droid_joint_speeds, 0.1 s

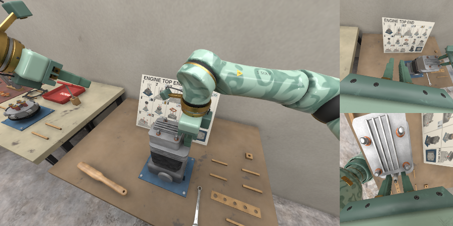R joints 102 24 -82 113 -127 121 -23, 423 -58 249, 2 0 -100, 94 -34 2, 26. L joints 100 70 -57 125 -115 88 -2, 493 237 404, 58 -40 -70, -57 -82 0, 15. Torso joints 265. Base. Head 0 41. Camera 182 1 567, 75 0 -66, 0 -100 0

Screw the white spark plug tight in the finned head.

[0.03, 0.18, -0.02, 0.04, 0.04, -0.02, -0.12, 0.76, -0.01, 0.00, 0.00, -0.01, 0.01, -0.01, -0.01, 0.86, 0.000, 0.000, 0.000, 0.00, 0.00, 0.00]
